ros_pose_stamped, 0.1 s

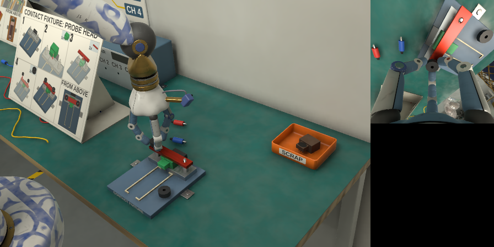R 502 14 69, -1 0 -100, -100 4 1, 27, tips 0 -21 147, 18 11 147, -20 11 147. Base. Camera 8 -615 651, 57 60 -57, 67 -73 -11
pose: {position: {x: 0.5017, y: 0.0145, z: 0.0687}, orientation: {x: 0.693, y: -0.720, z: -0.002, w: 0.003}}
gripper: {position: 0.0265}
thumb: {thumb_x: 0.0000, thumb_y: -0.0207, thumb_z: 0.1467}
index: {index_x: 0.0176, index_y: 0.0110, index_z: 0.1471}
middle: {middle_x: -0.0195, middle_y: 0.0108, middle_z: 0.1465}
base: {forward: 0.0000, left: 0.0000, turn_left: 0.000}

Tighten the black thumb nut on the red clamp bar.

pose: {position: {x: 0.5018, y: 0.0146, z: 0.0684}, orientation: {x: 0.847, y: -0.531, z: -0.001, w: 0.004}}
gripper: {position: 0.0343}
thumb: {thumb_x: 0.0000, thumb_y: -0.0257, thumb_z: 0.1467}
index: {index_x: 0.0236, index_y: 0.0140, index_z: 0.1471}
middle: {middle_x: -0.0235, middle_y: 0.0138, middle_z: 0.1465}
base: {forward: -0.0001, left: 0.0001, turn_left: 0.000}
